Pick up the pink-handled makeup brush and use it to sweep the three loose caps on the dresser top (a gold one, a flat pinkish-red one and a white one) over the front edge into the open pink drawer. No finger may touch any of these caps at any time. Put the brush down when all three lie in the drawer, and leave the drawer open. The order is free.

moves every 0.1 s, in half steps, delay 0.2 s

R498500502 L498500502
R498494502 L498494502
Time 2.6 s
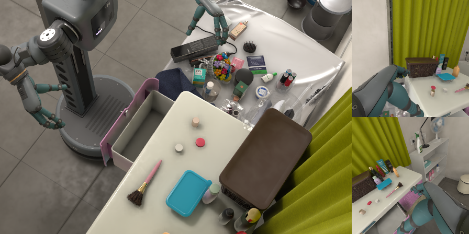C567 R434818389577563506501509400096t515488623i521606624m504606625r487607622l472604602e360840427 L542820455484566426418534547096t515512623i521394624m504394625r487393622l472396602e528848547

R498482502e500482500 L498482502e500484500
R498468502e500468502 L500466502e498466502
R498456502e500456500 L498454502e500456500
R498446504e500448494 L498448502e504452496
R500446504e500448494 L498448502e504452496
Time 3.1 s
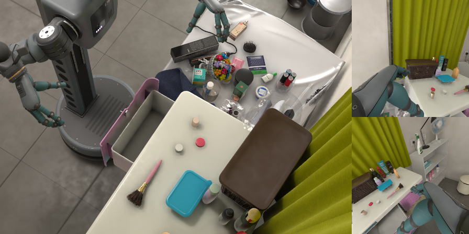C567 R434811389577563506501509400096t515488623i521606624m504606625r487607622l472604602e360833426 L542813455484566426418534547096t515512623i521394624m504394625r487393622l472396602e528841547

R500452502e500452498 L498452502e502454500
R498458502e500458500 L498456502e500458500
R498458502e500460500 L498458502e500460500
R498466502e500464504 L498466502e496464504
R498478502e500478508 L498480502e492476506
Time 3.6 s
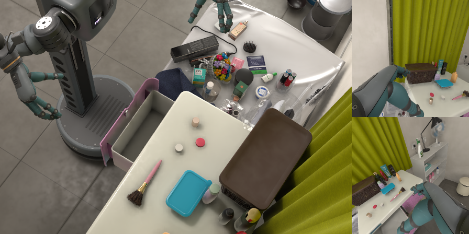C567 R434797389577563506501509400096t515488623i521606624m504606625r487607622l472604602e360820425 L542800455484566426418533547096t515512623i521394624m504394625r487393622l472396602e529828546

hold
hold
hold
hold
hold
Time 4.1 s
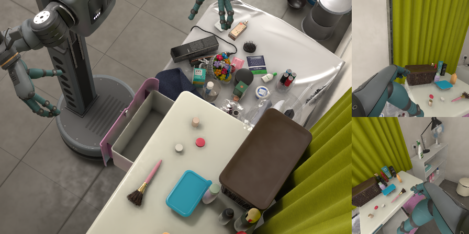C567 R434795389577563506501509400096t515488623i521606624m504606625r487607622l472604602e360817426 L542797455484566426418534547096t515512623i521394624m504394625r487393622l472396602e528826547

L498498504
Ri501500500r500494501l500499500
Ri502500500m501500500r500467498l502482507
Rm502500500r502438474l505451500
Rm502500500r502445453l507438474
Ri501500500r503470452l505457455
Rl503485459
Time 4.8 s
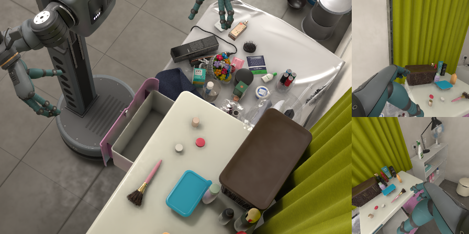C567 R434795389577563506501509400096t515488623i523605624m505606625r487555608l474568608e360817426 L542797455484566426418534547096t515512623i521394624m504394625r487393622l472396602e528825547

Rl500499480
Rl501500494
R510506496498496506500t500505501i500492501m500495500r500501496l500500498e503498480
R533516479493490518500t500510501i500486501m500489500e509480452
R557526460485484530500t500512501i500486500m500488500
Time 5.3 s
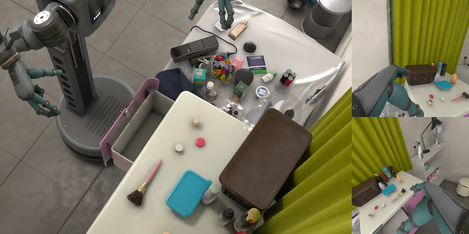C567 R434795389577564507501509400096t515488623i524605624m506606625r490539570l479538561e360817425 L542797455484566426418534547096t515512623i521394624m504394625r487393622l472396602e528825547

R577538450479480539500t500513500i500489500m500488500
R589550447475476543500t500512500i500488500m500488500
R591558451469474541500t500513500i500487500m500488500
R589560457465474537500t500513500i500488500m500488500
R587564461463474535500t500512500i500488500m500488500 L498498504
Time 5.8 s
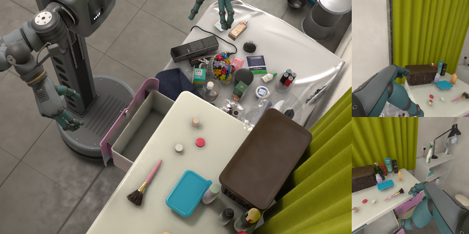C567 R453806377550586506520495402063t515507624i524583625m506587625r490540566l478539560e368802404 L542797455484566426418534547096t515512623i521394624m504394625r487393622l472396602e528825547

R587568463463474531500t500510500i500495500m500488500
R587570463461472529500t500508500i500495500m500495500
R585574468457472527500t500502500m500495500
R583576470455474523500t500503500
R581578472455474521500t500507499i500496499m500495499r500500499l501500499
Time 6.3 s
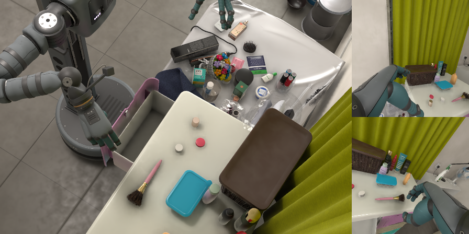C567 R477826365522596482549473417033t515523624i524570625m506572625r490540566l478539560e389797385 L542797455484566426418534547096t515512623i521394624m504394625r487393622l472396602e528825547

R579582476453472521500t500501500i501500500m500499500r501500500l501500500
R572576482454474517500t499500500i500501500e579534478
R558562486462480513500t500498500
R538538493472488509500
R514520500486494504500r499500500
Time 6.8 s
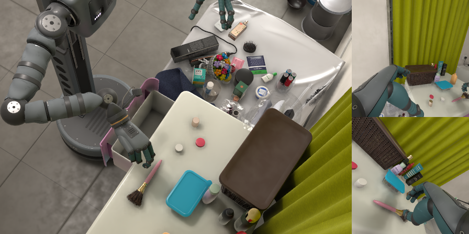C567 R498847357512585448573457447028t515525624i524569625m506569625r491540566l479539560e410806378 L542797455484566426418534547096t515512623i521394624m504394625r487393622l472396602e528825547

hold
hold
hold
hold
hold
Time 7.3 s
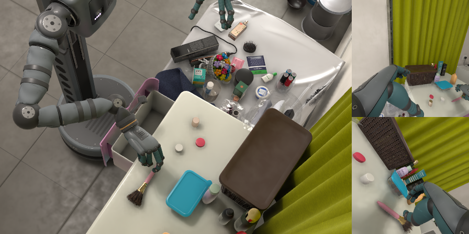C567 R501851356512580441576455454029t515525624i524569625m506569625r490540566l479539560e412808377 L542797455484566426418534547096t515512623i521394624m504394625r487393622l472396602e528825547

R498496500
hold
hold
hold
R496512488506500510500
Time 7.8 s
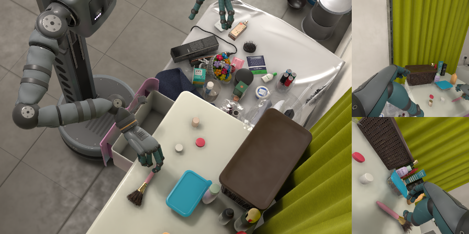C567 R501851355512580441576455454029t515525624i524569625m506569625r490540566l479539560e412807377 L542797455484566426418534547096t515512623i521394624m504394625r487393622l472396602e528825547

R495526474513502522500
R497534472515502526500
R497540480517500524500
R498542488515500520500
R498542494508500514500
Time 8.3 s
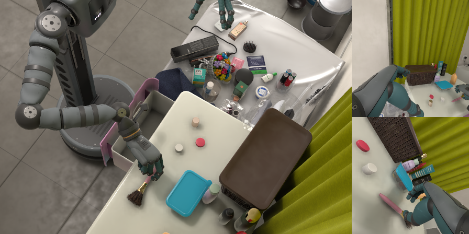C567 R500858350497587451582474450029t515525624i524569625m506569625r490540566l479539560e415807377 L542797455484566426418533547096t515512623i521394624m504394625r487393622l472396602e528825547

R498534500504500508500
R498522502
R498510502
hold
Rt501499501
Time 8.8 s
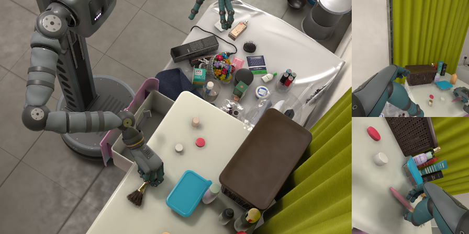C567 R500866349491588454584482449028t514525624i524569625m506569625r490540566l479539560e418809377 L542797455484566426418534547096t515512623i521394624m504394625r487393622l472396602e528825547

hold
Rt501501501i500498500m500497500
Rt501504500i500495500m500495500
Rt501505500m500495500
Rt501505500i500495500m500495500
Rt501505500i500495500m500495500
Rt501504500i500495500m500495500
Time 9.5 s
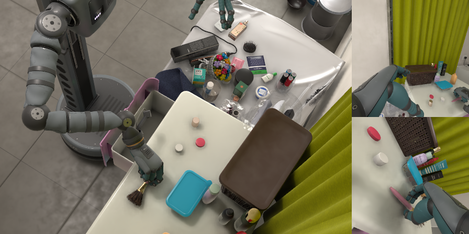C567 R500866349491589454584482449020t514529624i524564625m506564625r490540566l479539560e418809377 L542797455484566426418533547096t515512623i521394624m504394625r487393622l472396602e528825547

Rt501505500i500495500m500495500
Rt501505500i500495500m500495500
Rt501500500i500495500m500500499
Rt501505498i499498499m500497498
Rt502511496i499496498m500495497r500500497l500500498
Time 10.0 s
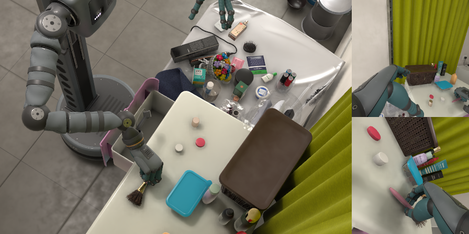C567 R500866349491588454584482449010t514533625i524558626m506558626r490540566l479539560e418809377 L542797455484566426418534547096t515512623i521394624m504394625r487393622l472396602e528825547

Rt502517494i498494497m500492497l501500497
Ri499493497r500500497
Rr500500497l501501497
Rr500500497
Rr500500497l500500498
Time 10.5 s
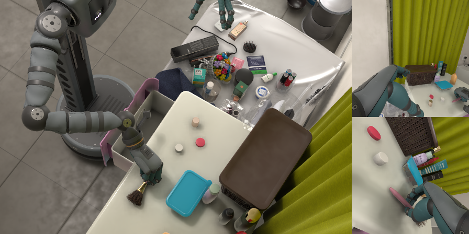C567 R500866349491588454584482449008t514535624i524558625m507558625r490540563l479539557e418809377 L542797455484566426418534547096t515512623i521394624m504394625r487393622l472396602e528825547

Rr500500497l500500498
hold
Rr500501497l500501498
hold
R498500504
Rr500501499l500501499
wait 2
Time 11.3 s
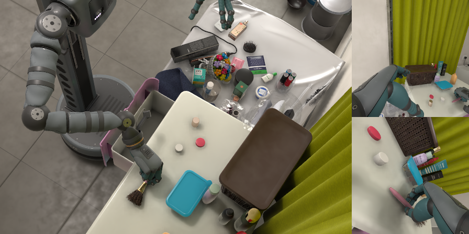C567 R500866349491588454584482449008t514535624i524558625m507558625r490541557l478541552e418809377 L542797455484566426418534547096t515512623i521394624m504394625r487393622l472396602e528825547

R498490502r500501499l500501499
R500476506500500498500
R513450522502498484500
R525430541505494470500
R536432555507494464500e492484498
R542444563507494464500
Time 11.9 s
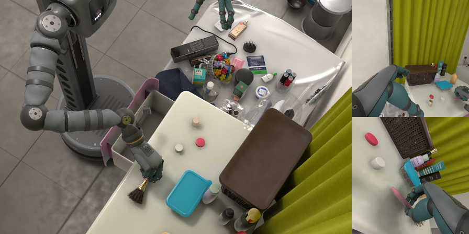C567 R502859352499589455583476449008t514535624i524558625m507558625r490542556l478542551e415807377 L542797455484566426418533547096t515512623i521394624m504394625r487393622l472396602e528825547

R544458567507494464500
R544466567505494464500
R544472567505494464500
R544478567507494464500
R544482569507494464500
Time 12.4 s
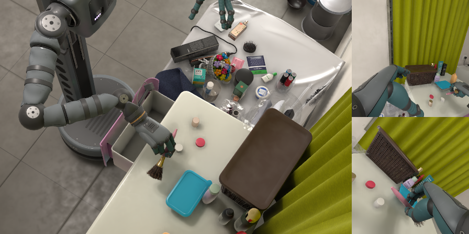C567 R516846370532587462573451452008t514535624i524558625m507558625r490542556l478542551e419809377 L542797455484566426418533547096t515512623i521394624m504394625r487393622l472396602e528825547

R544486569505496466500
R554490572503496478500e570532512
R564496576502498490500e595526519
R570500578e605524529
R570504580e605524539
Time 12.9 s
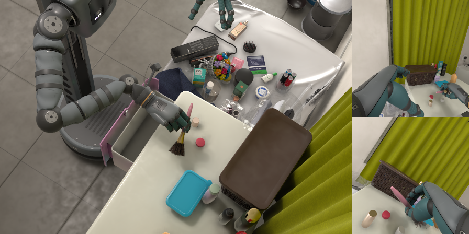C567 R531842390556576468560436452008t514535624i524558625m507558625r490542556l478542551e435817380 L542797455484566426418533547096t515512623i521394624m504394625r487393622l472396602e528825547

R568508580e599522547
R562510574e588518552
R537504545t503515495m499492496r499501500
R508500514
hold
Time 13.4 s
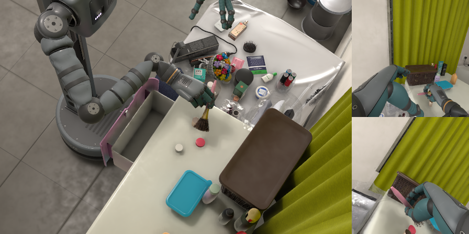C567 R550844410557576468559436452008t514535624i524558625m507558625r490542556l478542551e459822391 L542797456484566426418533547096t515512623i521394624m504394625r487393622l472396602e528825547

Rt502512496i499494498m500494497
Rt501510497i499495498m500495498
hold
hold
R496498498
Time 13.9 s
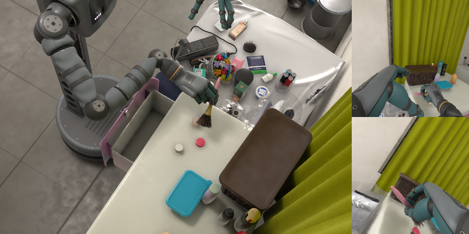C567 R550844411557576468559435452009t515534624i524558625m507558625r490543556l478542551e458822391 L542797456484566426418534547096t515512623i521394624m504394625r487393622l472396602e528825547

hold
hold
hold
R496534500500498500500
R494568498
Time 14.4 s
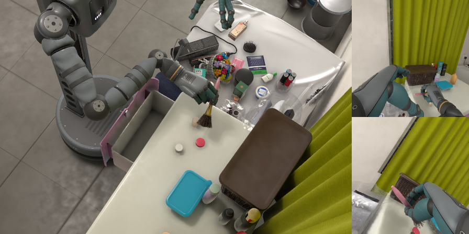C567 R550844411557576468559435452009t515534624i524558625m507558625r490543556l478542551e458822391 L542797456484566426418534547096t515512623i521394624m504394625r487393622l472396602e528825547

R494566498500498500500
R494544502
R490524506
R484508508
R474500513e496498496
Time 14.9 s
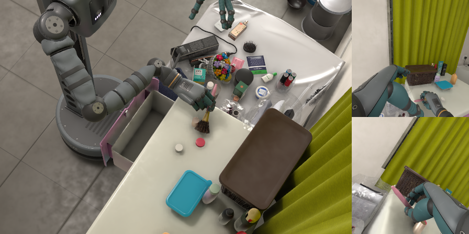C567 R549857411557576469560435452009t515534624i524558625m507558625r490543556l478542551e456829393 L542797456484566426418533547096t515512623i521394624m504394625r487393622l472396602e528825547

R466500517e494500496
R461498523e492506498
R455500527e490508498
R455500525
R455500525
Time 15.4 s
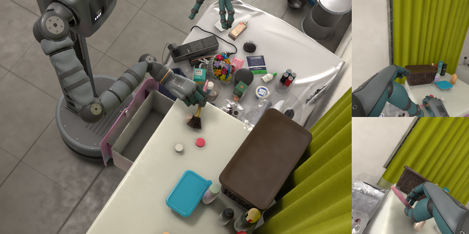C567 R540857416557576469560435453009t515534624i524558625m507558625r490543556l478542551e453830392 L542797456484566426418534547096t515512623i521394624m504394625r487393622l472396602e528825547

R453500527
R453500527
R455498527e496508504
R461496521
R494478496500502500500
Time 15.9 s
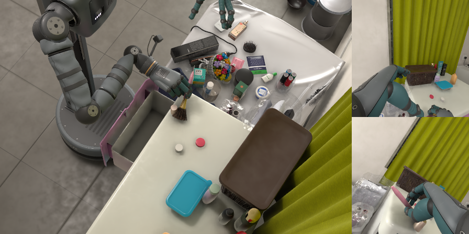C567 R527858424557576469560435452009t515534624i524558625m507558625r490543556l478542551e450834392 L542797456484566426418533547096t515512623i521394624m504394625r487393622l472396602e528825547

R529462465t500510497
R550462447500504500500
R556474440500506500500e510468486
R556486440t500511497e510472490
R556492440500504500500t500513496i499494498m499494497e510478494
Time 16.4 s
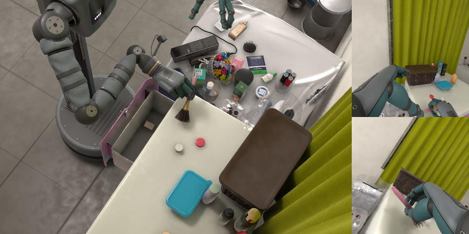C567 R535850415556576467559436451009t515534624i524558625m507558625r490543556l478542551e451828390 L542797456484566426418533547096t515512623i521394624m504394625r487393622l472396602e528825547

R556498438500506500500t501514496i498493498m499493497e514484500
R558502440500504498500t501515495e516488504
R556508440500504498500e518494507
R552512444500504498500e522496511
R531510467
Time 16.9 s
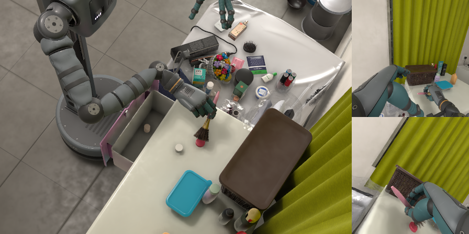C567 R552851397554576465556436448008t514535624i523558625m506558625r490543556l478542551e455824390 L542797456484566426418534547096t515512623i521394624m504394625r487393622l472396602e528825547

hold
R496498500500500500500t501512496
Rt500509497i500495498m500495498
hold
R498502502500502498500
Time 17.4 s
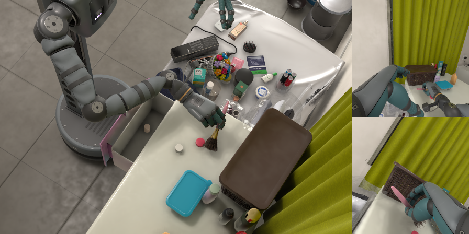C567 R556852393554576465556436447008t514534624i523558625m506558625r490543556l478542551e457824390 L542797456484566426418534547096t515512623i521394624m504394625r487393622l472396602e528825547

R504514502500510498500t501510497
R508524504500518498500
R504524504
R498518504500504500500
R488510504
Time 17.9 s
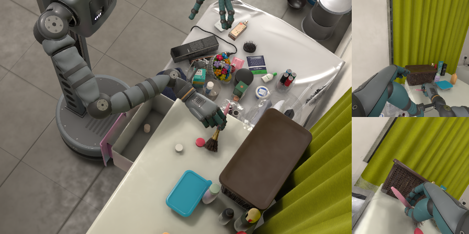C567 R558856394552576460550435443009t514534624i524558625m506558625r490543556l478542551e461827395 L542797456484566426418533547096t515512623i521394624m504394625r487393622l472396602e528825547

R482504507
R474500513
R467500519
R457500523
R451500529e484504490
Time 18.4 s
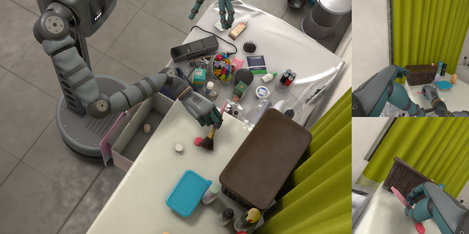C567 R553857396552576460550435442009t514534624i524558625m506558625r490543556l478542551e458829394 L542797456484566426418534547096t515512623i521394624m504394625r487393622l472396602e528825547

R447500532t501511497e484502490
R451498529t501513496i499494498m500493497
R468500517t501514496i498494498
Rt502515495i498493498
Rm499492496
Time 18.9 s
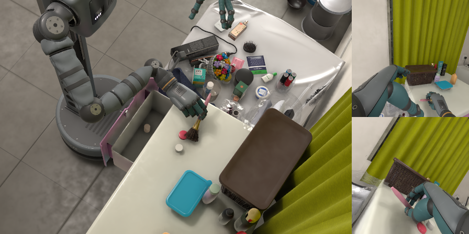C567 R541858404552576460550435442008t514534624i524558625m506558625r490543556l478542551e453830392 L542797456484566426418534547096t515512623i521394624m504394625r487393622l472396602e528825547

hold
R498498498502502500500
R496496490504504500500
R492496484504506502500
R480498495502506502500
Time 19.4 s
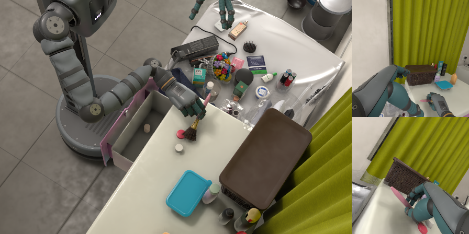C567 R541858403551576460549436441008t514534624i524558625m506557625r490543556l478542551e453830392 L542797456484566426418533547096t515512623i521394624m504394625r487393622l472396602e528825547

R468498511
R459498523
R453500529e488506496
R451500529e490504498
R451500527e488508498
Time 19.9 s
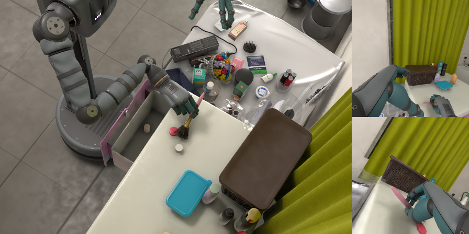C567 R532857406549577460548437439008t514535624i524558625m506557625r490543556l478542551e450832391 L542797456484566426418534547096t515512623i521394624m504394625r487393622l472396602e528825547

R451500529e490510500
R455496525
R482472501
R511450472
R531450449t501512496i499494498m500494498
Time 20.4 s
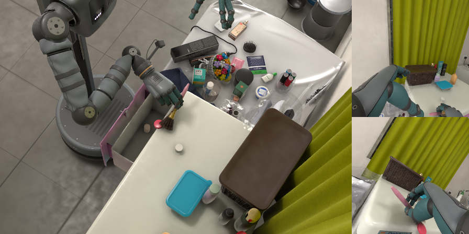C567 R522855411549577459548437439008t514535624i524558625m506557625r490543556l478542551e448833391 L542797456484566426418534547096t515512623i521394624m504394625r487393622l472396602e528825547

R536466439t500510497i499495498m500495498
R540480433e491468480
R540492433t501512497i499494498e494472484
R540504433t501513496i499493498m500493497
R538512437t501515495
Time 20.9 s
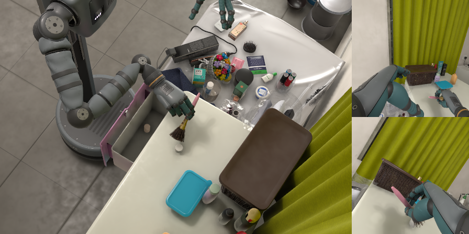C567 R533847395549577460548437439009t514534624i524558625m506558625r490543556l478542551e446824385 L542797455484566426418533547096t515512623i521394624m504394625r487393622l472396602e528825547

R521508461
R504504490
R498500502
hold
hold
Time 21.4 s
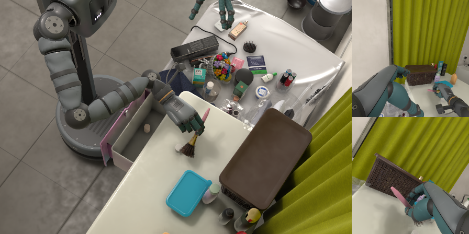C567 R538849386549577460548437439008t514535624i524558625m507558625r490543556l478542551e445824385 L542797456484566426418534547096t515512623i521394624m504394625r487393622l472396602e528825547

hold
R498500502
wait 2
R496520502500498500500
R496540502
R496540500
